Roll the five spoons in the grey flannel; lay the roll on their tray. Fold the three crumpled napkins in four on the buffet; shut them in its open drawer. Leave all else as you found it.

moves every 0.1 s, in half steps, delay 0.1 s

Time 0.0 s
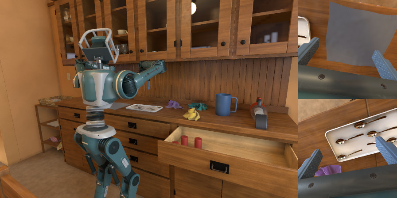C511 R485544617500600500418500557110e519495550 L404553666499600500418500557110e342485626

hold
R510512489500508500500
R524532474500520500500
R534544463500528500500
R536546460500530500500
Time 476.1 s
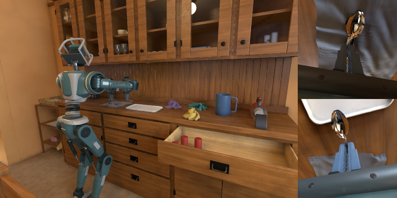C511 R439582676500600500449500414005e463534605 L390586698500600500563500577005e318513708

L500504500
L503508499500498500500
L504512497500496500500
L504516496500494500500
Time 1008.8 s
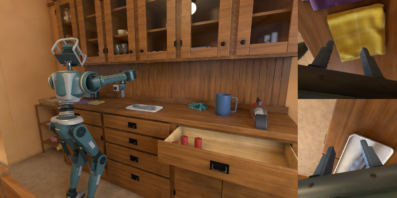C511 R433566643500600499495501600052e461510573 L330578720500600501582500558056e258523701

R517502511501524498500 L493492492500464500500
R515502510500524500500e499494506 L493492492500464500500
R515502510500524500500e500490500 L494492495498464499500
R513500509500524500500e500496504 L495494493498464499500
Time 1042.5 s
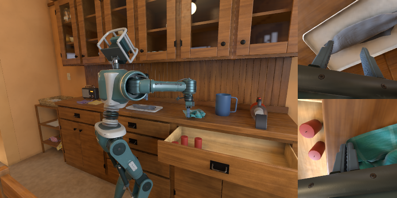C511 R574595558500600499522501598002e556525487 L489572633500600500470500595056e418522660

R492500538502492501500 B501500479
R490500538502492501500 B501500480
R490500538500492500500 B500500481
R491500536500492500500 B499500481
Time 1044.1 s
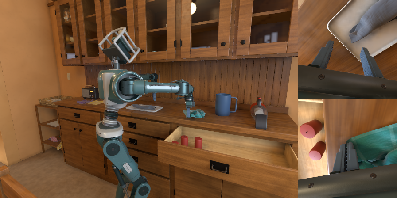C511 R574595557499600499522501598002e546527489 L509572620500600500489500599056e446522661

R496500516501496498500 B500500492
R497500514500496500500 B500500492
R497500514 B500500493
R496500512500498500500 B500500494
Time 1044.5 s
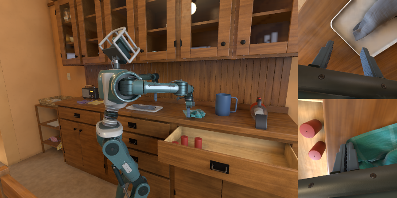C511 R574595557500600500521500598002e544527490 L512572619500600500492500600056e449522661

R498500508 B500500495
R498500508500498500500 B500500495
hold
R498500504 B500500498
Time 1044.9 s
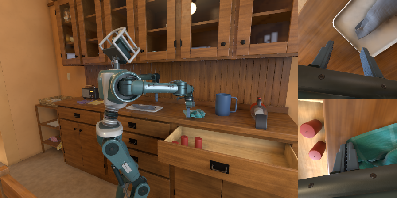C511 R574595557500600500522500598002e544527490 L513572617500600500493500600056e451522660

R498500504
hold
hold
R500500500 L500500500500500500492
L505500498
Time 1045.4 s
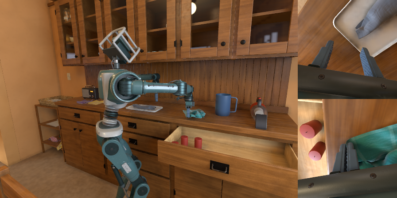C511 R574595558500600500522500598002e543527490 L513572617500600500493500600056e452522660

L514502498
L524504496500502500500
L533506497500504500500
L545506496500504500500
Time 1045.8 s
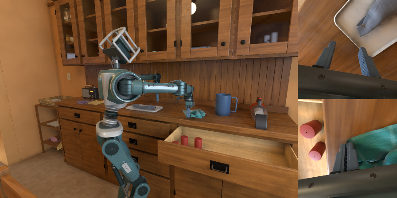C511 R574595558500600500522500598002e543527490 L516573617500600500494500600048e455522659

L555506494500504500500
L567508491500506500500
L574510490500506500500
L581512491501506498500
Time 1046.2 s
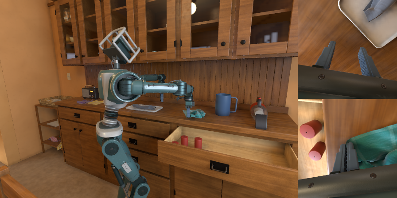C511 R574595558500600500522500598002e543527490 L528574616499600500498500600048e465523655

L583512490501506498500
L584510489499506497500e562500457
L586510489499508497500e565496450
L582510492501508498500
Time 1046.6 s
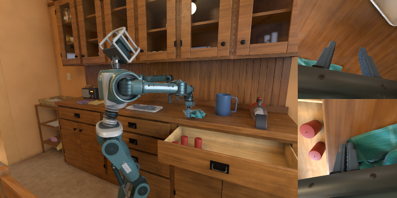C511 R574595558500600500522500598002e543527490 L545577613499600500502500600048e478524647

L576512491501506498500
L564514492500506500500
L554516491
L547524490501506498500
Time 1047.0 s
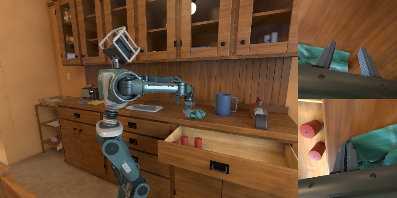C511 R574595558500600500522500598002e543527490 L562580611499600500507500600048e491524635

L541532489501506498500
L534532490501506498500
L526526493
L518518496501502498500
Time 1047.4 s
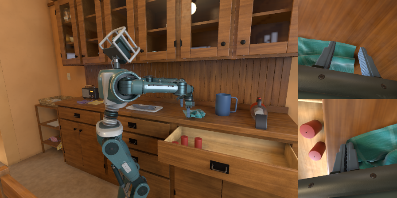C511 R574595558500600500522500598002e543527490 L571586609500600500512500599048e497527625

L513510497500502500500
hold
hold
hold
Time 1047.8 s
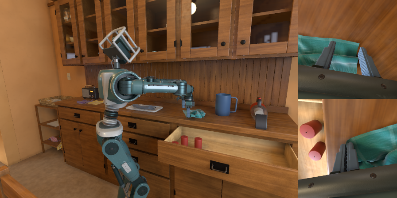C511 R574595558500600500522500598002e543527490 L573588608500600500513500599048e500528621

L500500500
hold
L500506500
L503512499
L504520500
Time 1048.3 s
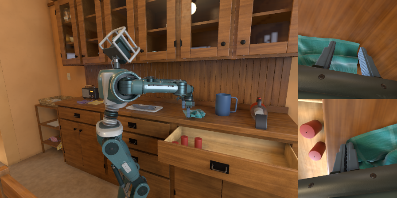C511 R574595558500600500522500598002e543527490 L573589608500600500513500599048e500529621

L504526500
L502526501
L500520500
L500516500
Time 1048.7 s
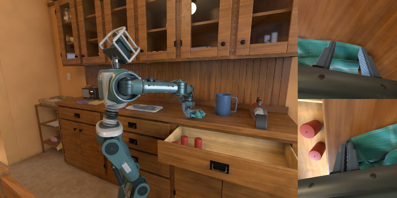C511 R574595558500600500522500598002e543527490 L574594608500600500513500599048e500531619

L500514500
hold
L500502500
hold
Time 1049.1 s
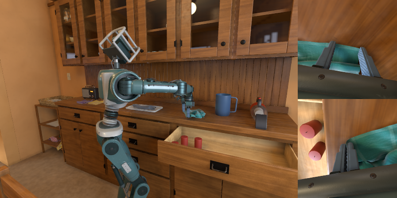C511 R574595558500600500522500598002e543527490 L574596608500600500513500599048e500532618

hold
L500502500
L500504500
L500506500
L500506500
L500504500
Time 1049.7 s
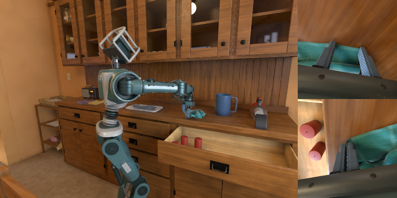C511 R574595558500600500522500598002e543527490 L574597608500600500513500599048e500533618

L500504500
L501506498498500499494
L499506497
L498506495500500500494
L498506495500500500494
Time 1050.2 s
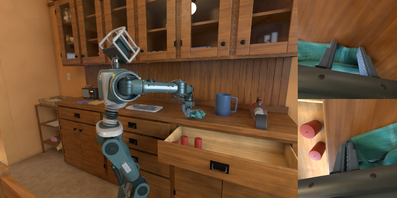C511 R574595558500600500522500598002e543527490 L574597608501600500513500599042e500533619

L499506493500500500494
L498506495500500500496
L499506493499500502494
L498508495
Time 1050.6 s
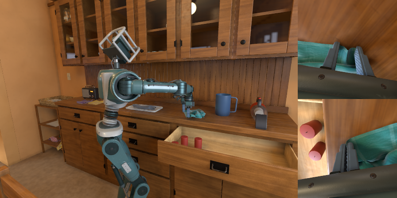C511 R574595558500600500522500598002e543527490 L574597607501600500513500599032e500533619

L498506495500500500494
L498506495
L500508496500500500495
L498508495
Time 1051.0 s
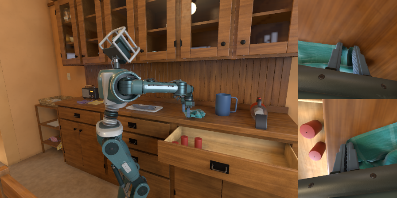C511 R574595558500600500522500598002e543527490 L574597606501600500513500599021e500533619

L498506495499500502494
L498506495
L498508495500500500497
L499506493
